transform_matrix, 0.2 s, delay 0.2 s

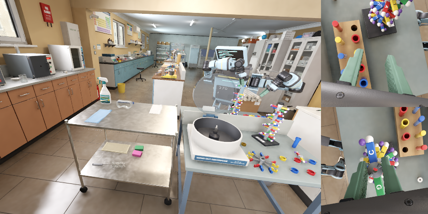R 411 134 350, -19 33 -92, 87 50 0, 23. L 424 306 291, 2 -50 -87, -100 -6 1, 36. Base. Camera 1896 136 618, -79 -47 -40, -54 84 6
right matrix: -0.463 0.865 -0.193 0.411 0.799 0.502 0.332 0.134 0.384 -0.001 -0.923 0.350; gripper: 0.023
left matrix: 0.058 -0.998 0.022 0.424 -0.864 -0.061 -0.499 0.306 0.500 0.009 -0.866 0.291; gripper: 0.036
base: 0.000 0.000 0.000

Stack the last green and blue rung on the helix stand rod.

right matrix: -0.462 0.866 -0.191 0.412 0.799 0.500 0.334 0.134 0.385 0.002 -0.923 0.339; gripper: 0.000
left matrix: 0.058 -0.998 0.022 0.425 -0.864 -0.061 -0.499 0.306 0.500 0.010 -0.866 0.292
